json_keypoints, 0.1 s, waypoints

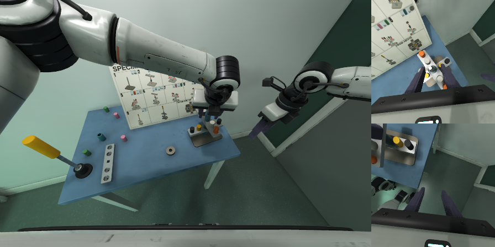R 450 -302 892, 8 4 -100, 44 -90 0, 56. L 505 -94 938, 42 -5 -91, -11 -99 0, 52. Base. Head 0 50. Camera 147 0 1308, 64 0 -76, 0 -100 0
{"right": {"points": [439.9, -306.5, 1011.1, 433.0, -268.2, 891.4, 466.6, -336.0, 891.7]}, "left": {"points": [453.9, -88.7, 1046.7, 500.6, -130.1, 938.1, 508.6, -58.9, 938.0]}, "base": [0.0, 0.0, 0.000], "head": [-0.001, 0.870]}

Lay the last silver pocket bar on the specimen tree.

{"right": {"points": [439.9, -306.4, 1011.7, 433.2, -268.1, 892.0, 466.7, -335.9, 892.3]}, "left": {"points": [454.1, -88.1, 1059.9, 500.0, -130.0, 951.2, 509.1, -58.9, 951.2]}, "head": [-0.005, 0.866]}
